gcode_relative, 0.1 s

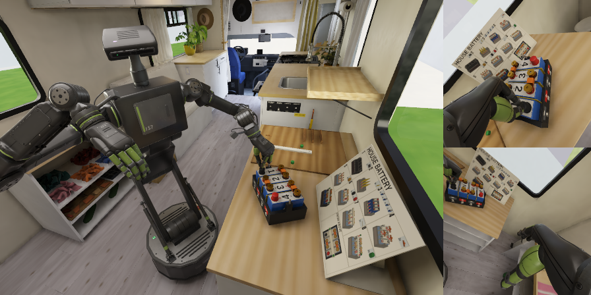R 381 -211 382, 0 -1 -100, 92 39 0, 96, tips 15 -12 123, 21 106 124, 4 106 125, -13 107 122, -28 104 102. L 462 275 152, 0 0 -100, -99 -14 0, 0, tips 15 -38 125, 18 -49 125, 7 -44 68, -10 -41 60, -21 -40 54. Base. Camera 899 -279 726, -66 50 -56, 64 76 -7

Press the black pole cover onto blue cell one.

T2 G91 G1 X-0.2 Y0.0 Z-2.5 A0.0 B0.0 C0.0 S0.2
T2 M100 (index) -0.1 -1.4 0.3
T2 M100 (middle) 0.0 0.0 1.7
T2 M100 (ring) 0.1 -0.4 1.8
T2 M100 (little) -0.5 0.1 0.9
